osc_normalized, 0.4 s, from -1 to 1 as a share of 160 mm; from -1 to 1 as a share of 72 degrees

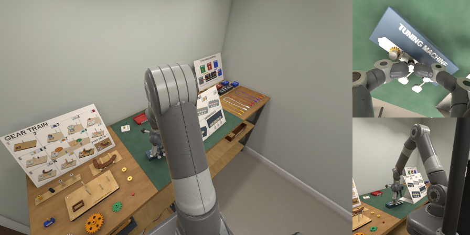R 521 -87 48, 0 0 -100, 59 -80 0, 7, tips 0 -16 157, 30 122 160, 0 14 159, -30 122 160. Base. Camera 12 112 766, 65 -40 -65, -53 -85 0

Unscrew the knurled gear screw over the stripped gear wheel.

[0.000, 0.001, 0.002, -0.001, -0.001, 0.638, 1.00, 0.000, 0.014, -0.002, 0.000, -0.054, 0.038, 0.000, -0.018, -0.007, 0.000, -0.051, 0.038, 0.000, 0.000, 0.000]
